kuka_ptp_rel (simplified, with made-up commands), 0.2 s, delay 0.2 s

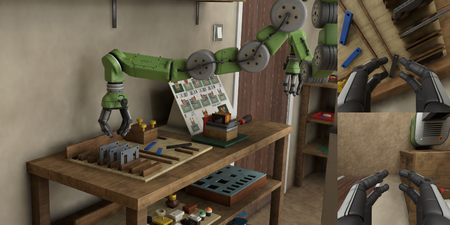R joints 51 -17 68 67 75 -165 -66, 329 -502 136, 0 0 -100, 0 100 0, 22, tips 19 -19 147, 18 19 146, -18 19 147, -18 -19 146. L joints 24 36 30 29 38 -118 -99, 603 435 81, -2 2 -100, 42 91 1, 24, tips 18 20 147, 18 -20 147, -18 -20 147, -18 20 147. Torso joints 777. Base. Camera -532 1642 536, 58 -78 -22, -80 -60 2

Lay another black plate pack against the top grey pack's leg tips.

R: GRIP(22.0)
L: PTP_REL {A1 -0.99, A2 -1.94, A3 5.10, A4 -3.60, A5 0.68, A6 -2.53, A7 18.74}
